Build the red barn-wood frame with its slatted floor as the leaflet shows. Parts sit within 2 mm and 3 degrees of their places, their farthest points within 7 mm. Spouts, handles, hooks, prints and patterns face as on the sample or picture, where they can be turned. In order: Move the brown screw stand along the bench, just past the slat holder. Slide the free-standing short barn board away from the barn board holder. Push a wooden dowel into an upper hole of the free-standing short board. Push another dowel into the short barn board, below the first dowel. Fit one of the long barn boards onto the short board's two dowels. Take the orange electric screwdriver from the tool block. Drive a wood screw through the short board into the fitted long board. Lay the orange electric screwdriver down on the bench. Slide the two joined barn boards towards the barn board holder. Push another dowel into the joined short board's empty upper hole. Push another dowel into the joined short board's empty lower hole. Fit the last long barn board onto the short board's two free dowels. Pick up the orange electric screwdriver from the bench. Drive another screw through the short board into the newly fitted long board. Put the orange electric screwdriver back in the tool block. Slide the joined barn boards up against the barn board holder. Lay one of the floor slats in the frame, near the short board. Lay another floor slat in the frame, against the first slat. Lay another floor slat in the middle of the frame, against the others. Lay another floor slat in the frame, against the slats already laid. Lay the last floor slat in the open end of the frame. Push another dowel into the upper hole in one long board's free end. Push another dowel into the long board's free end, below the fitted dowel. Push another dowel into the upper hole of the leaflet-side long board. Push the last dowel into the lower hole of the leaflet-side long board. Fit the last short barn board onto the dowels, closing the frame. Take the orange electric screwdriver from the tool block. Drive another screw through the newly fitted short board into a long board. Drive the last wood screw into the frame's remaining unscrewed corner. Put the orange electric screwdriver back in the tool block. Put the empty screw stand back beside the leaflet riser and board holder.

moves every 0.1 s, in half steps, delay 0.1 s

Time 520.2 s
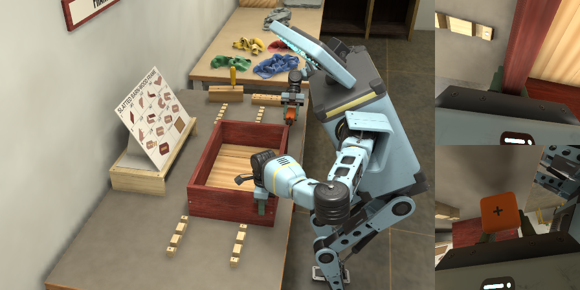C533 R580764706482565426597500477042e663705753 L533765545500600500524500597019e574699479

R498496490
R498498488
hold
hold
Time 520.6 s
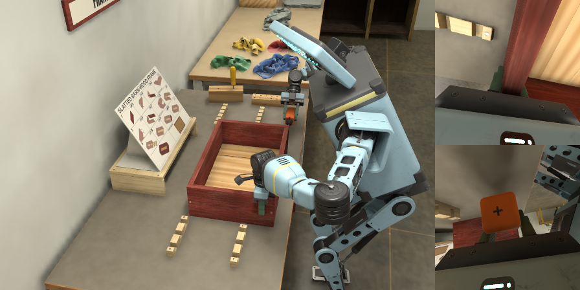C533 R580764706482565426597500476042e663705753 L533765545500600500524500597019e574699479

hold
R501496494
R502494500496498501500
R503494506
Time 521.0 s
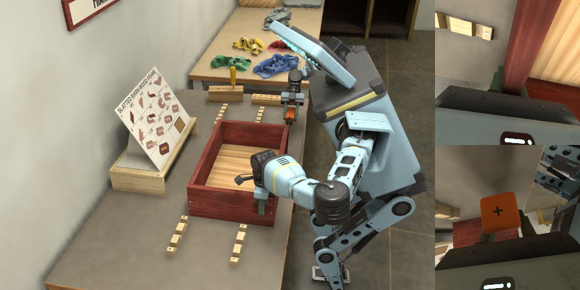C533 R580763706482565426597500476042e663705753 L533765545500600500524500597019e574699479

R504494510
hold
R501498504
R500498502
